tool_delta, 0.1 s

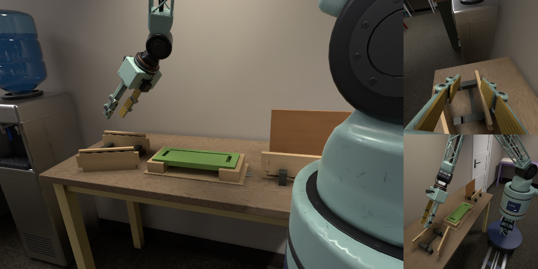R -352 235 948, -63 73 26, 54 18 82, 60. Camera 431, -2 34 94, 100 5 0

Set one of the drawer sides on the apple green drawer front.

R502518504503499481500
